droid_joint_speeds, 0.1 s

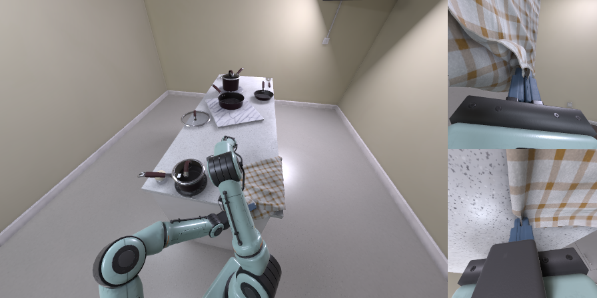R joints -5 35 -60 86 34 65 45, 370 -439 917, 5 21 -98, -96 27 0, 3. L joints -30 66 34 109 -49 -17 -128, 123 -390 933, -25 -89 -37, -45 -23 87, 5. Torso joints 332. Camera 10 -62 1623, 48 -54 -69, -75 -67 0

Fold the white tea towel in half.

[0.00, 0.00, 0.00, 0.00, 0.00, 0.00, 0.00, 0.94, 0.52, 0.20, 0.23, 0.36, -0.16, -0.33, 0.17, 1.00, 0.000]
